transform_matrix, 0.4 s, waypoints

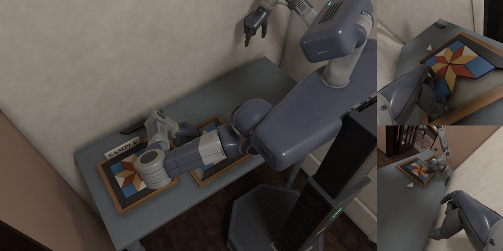R 534 -169 273, 0 0 -100, -4 100 0, 53, tips 15 0 124, 15 93 126, 6 43 74, -10 40 66, -22 39 60. L 376 272 19, -12 0 -99, 2 100 0, 28, tips 16 -18 107, 16 -76 108, 6 -45 63, -10 -43 56, -22 -42 51. Base. Camera -273 571 1133, 54 -25 -81, -51 -86 -8
right matrix: -0.999 -0.045 0.003 0.534 -0.045 0.999 0.003 -0.169 -0.003 0.003 -1.000 0.273; gripper: 0.053; thumb: 0.015 0.000 0.124; index: 0.015 0.093 0.126; middle: 0.006 0.043 0.074; ring: -0.010 0.040 0.066; little: -0.022 0.039 0.060
left matrix: -0.993 0.017 -0.120 0.376 0.017 1.000 0.000 0.272 0.120 -0.002 -0.993 0.019; gripper: 0.028; thumb: 0.016 -0.018 0.107; index: 0.016 -0.076 0.108; middle: 0.006 -0.045 0.063; ring: -0.010 -0.043 0.056; little: -0.022 -0.042 0.051
base: 0.000 0.000 0.000

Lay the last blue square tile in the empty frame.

right matrix: -0.999 -0.045 0.002 0.534 -0.045 0.999 0.004 -0.170 -0.003 0.004 -1.000 0.273; thumb: 0.016 0.000 0.124; middle: 0.006 0.044 0.073; ring: -0.010 0.041 0.065; little: -0.021 0.039 0.060
left matrix: -0.993 0.017 -0.121 0.376 0.017 1.000 0.000 0.272 0.121 -0.003 -0.993 0.019; gripper: 0.032; thumb: 0.016 -0.016 0.108; index: 0.016 -0.079 0.108; middle: 0.006 -0.045 0.065; little: -0.021 -0.041 0.051
